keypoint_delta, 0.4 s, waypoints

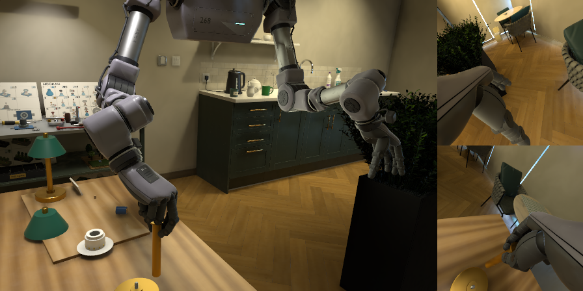R -103 351 611, 2 100 -1, 94 -2 -35, 7, tips 15 35 124, 21 53 125, 5 59 126, -12 43 56, -28 40 51. L 462 287 843, 5 98 -19, -86 -5 -51, 96, tips 15 12 123, 26 -105 124, 5 -106 125, -16 -106 122, -40 -102 103. Base. Camera 1303, 1 27 96, 100 -5 0

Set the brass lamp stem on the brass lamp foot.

R467510511512500486501500513t502520493i500495498m500484492r500500500l500500500 L500500500501500500501500500 B500500500
